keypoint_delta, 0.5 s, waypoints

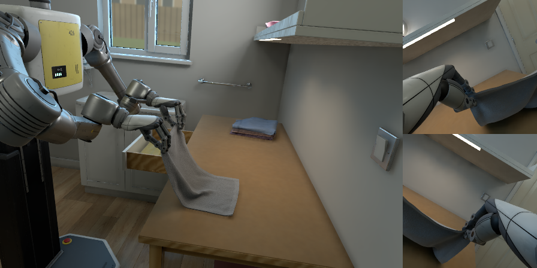R -94 338 815, 52 85 7, 85 -51 -12, 0, tips 17 42 135, 26 54 136, 9 54 136, -12 51 132. L -63 338 1039, 47 84 -25, -85 51 11, 0, tips 17 -39 135, 25 -55 136, 8 -53 137, -11 -52 132. Base. Camera 1363, 3 33 94, 100 -8 0

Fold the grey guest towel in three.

R453531506495504501502499500t505536482i493479490m496488493 L453532507499500499499500499t505461482i494521490m497512493r500499500 B500500500
